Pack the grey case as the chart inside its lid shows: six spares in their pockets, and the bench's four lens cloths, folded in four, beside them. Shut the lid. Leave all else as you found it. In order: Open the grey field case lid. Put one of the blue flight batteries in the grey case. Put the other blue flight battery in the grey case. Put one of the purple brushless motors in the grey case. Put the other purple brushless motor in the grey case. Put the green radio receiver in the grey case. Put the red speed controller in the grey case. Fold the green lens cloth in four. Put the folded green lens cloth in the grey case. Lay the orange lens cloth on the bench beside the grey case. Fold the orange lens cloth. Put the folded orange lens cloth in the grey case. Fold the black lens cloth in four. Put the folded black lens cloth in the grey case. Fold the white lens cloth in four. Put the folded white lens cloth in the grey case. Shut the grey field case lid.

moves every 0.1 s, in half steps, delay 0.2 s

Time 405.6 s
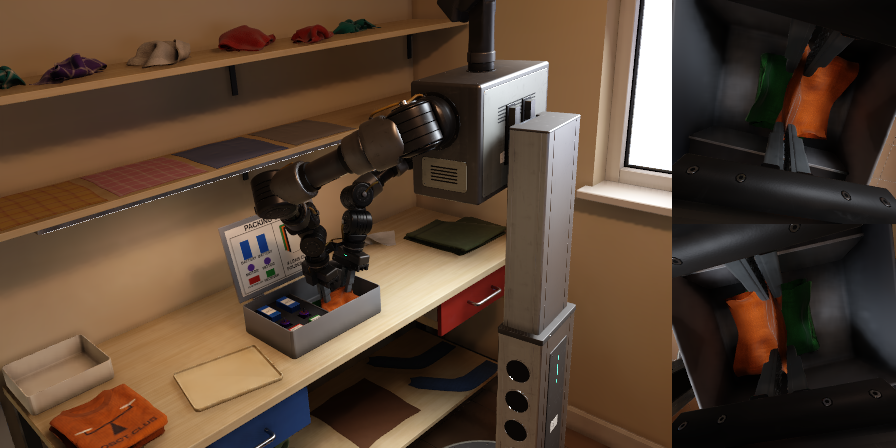C521 R490725688477597491432491573009e549627727 L475725675508598520568509427004e454619614

hold
R502504505
hold
hold
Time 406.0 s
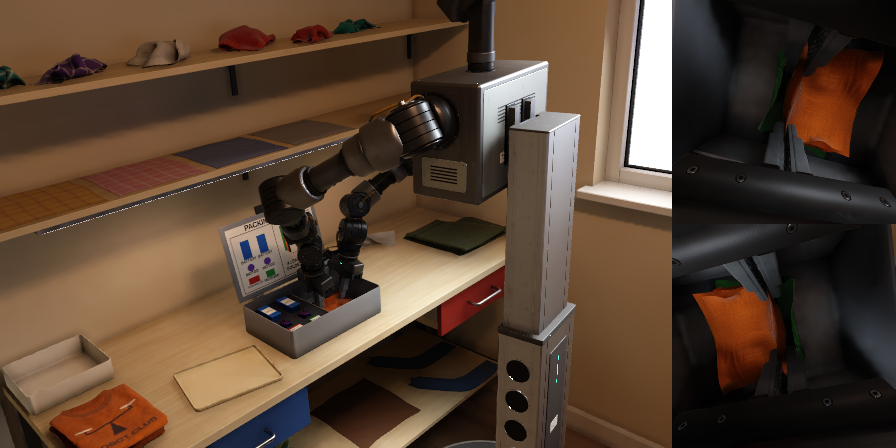C521 R485731693475597494432487572009e549630723 L471732679505597523567514427004e458623617

R498504504500500500510 L497502503500498500510
R495506507500500500514 L495506507500498500519
R494506508 L494506508
R492506508500500500515 L495506511500500500512
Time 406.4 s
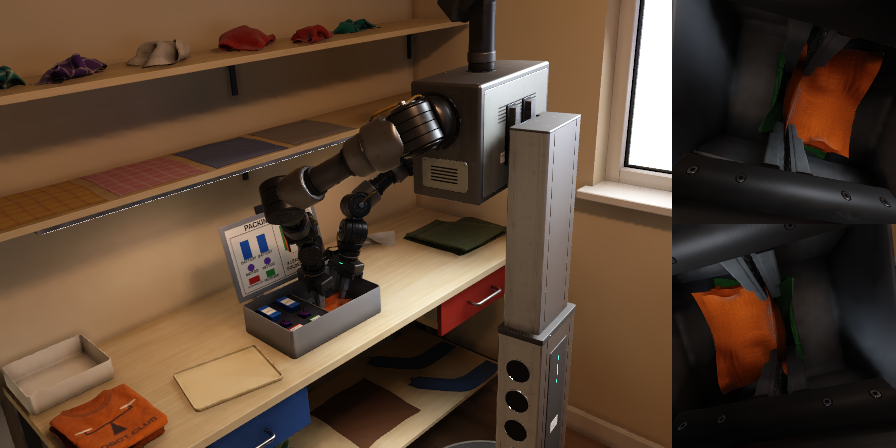C521 R485732693474596494432486572009e549630723 L471732680505597523568514428007e458623617

R494504508 L493504510
R492502509500500500511 L493500510500500500511
R492498509 L492498509
R490498509 L490498509
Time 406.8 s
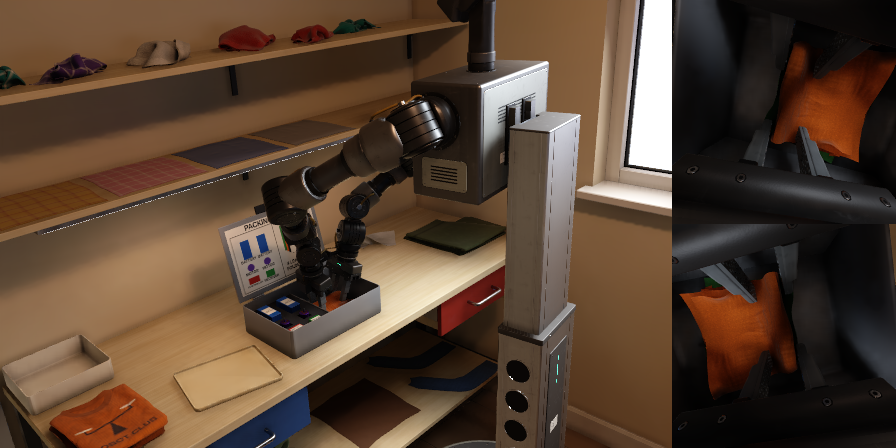C521 R484733695474596494432487572033e548631721 L470733681505597523568514428033e459624619

R489498511 L492500509
R489498511 L490498513
R491498511 L490498513
R490498513 L489498511
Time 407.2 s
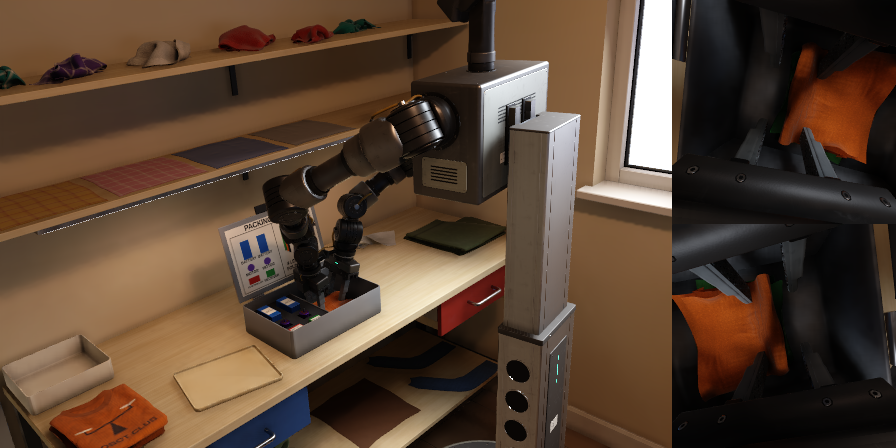C521 R482733697474596494432487572044e547630720 L468733683505597523568514428044e460624621

R494492508 L493494506
R499484502 L497482501
R503468497 L502466496
R507452494e499470539 L507450494e473464486
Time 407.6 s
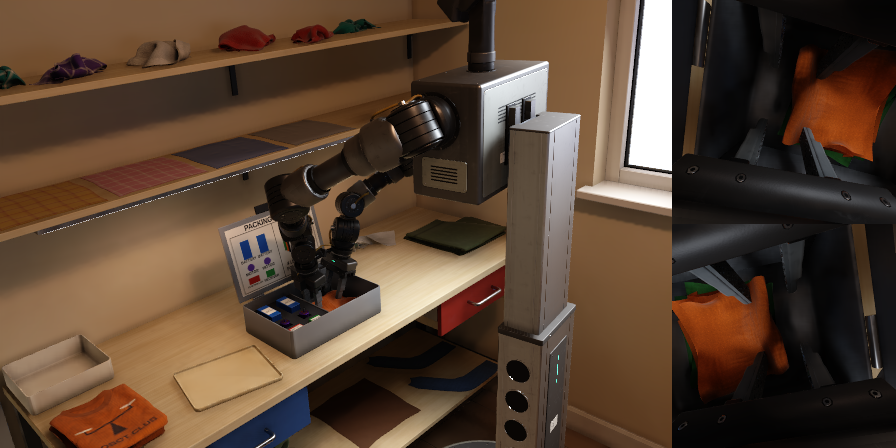C521 R480732699474596494432487572044e546629719 L466732686505597523568514428044e460624623

R509432489 L511434489e468454482
R517422486 L516422483e465448474
R538414483497500497500 L525414472497500497500e465448470
R557414483496500494500 L532414461495500496500e468448469
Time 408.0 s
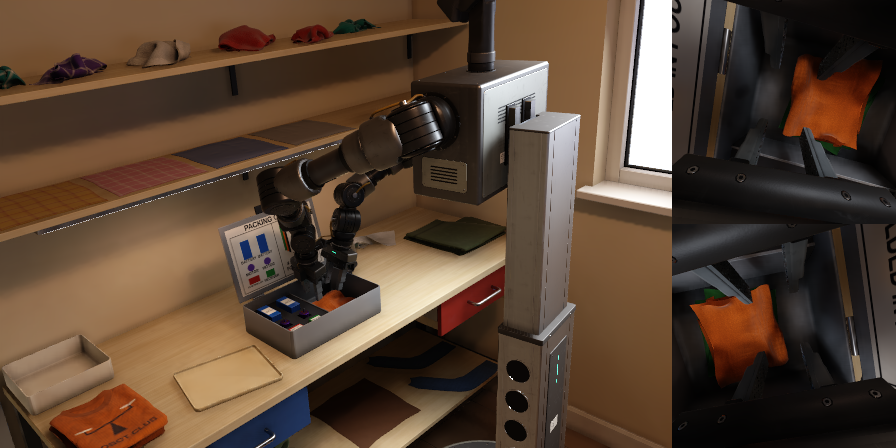C521 R481722698474596494432486572044e546623727 L467722684504597523568514428044e455617620

R567424490494500493500 L536426461494500493500
R571442496494498493500 L537442464492502494500
R572470505501488492500 L535466469492508499500
R570490515508480492500 L532486477495516507500
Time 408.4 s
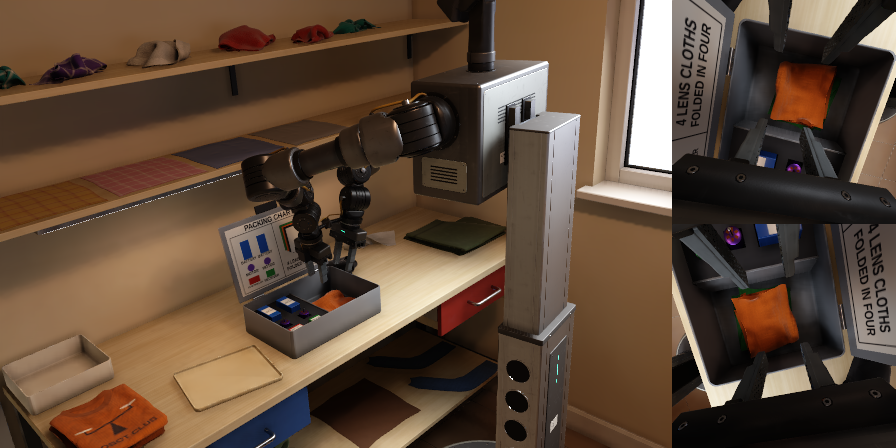C521 R491705695477597492432489573044e550615739 L473705677507598521568511428044e449606613

R573504522512474492500 L535498480495520511500
R576506530515472491500 L538500482495522513500
R578506537517470492500 L541498485495522513500
R579504544517470492500e522484529 L542496488496522514500
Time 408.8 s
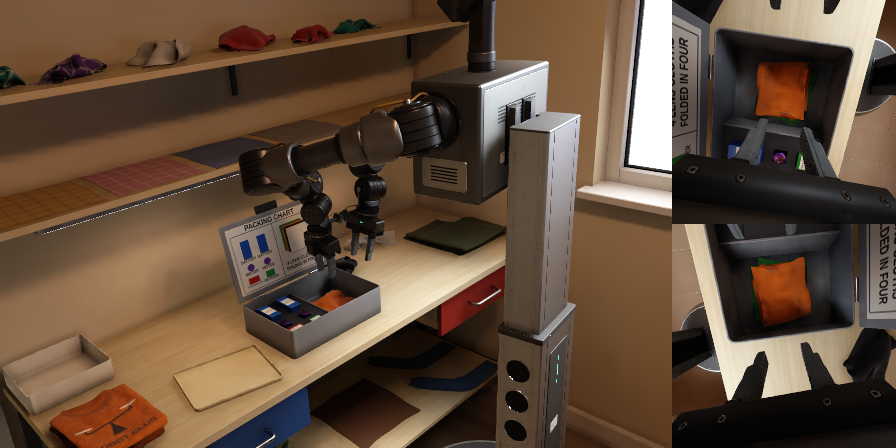C521 R506701698482598494423490564044e555613747 L480701672505599516561510421044e448604614

R581506550517470492500e527484533 L544494493496522514500
R580508556517470492500e533486536 L545494495496522514500
R583508566517472492500 L548492501495522513500
R576506567514474493500 L544492504495520513500
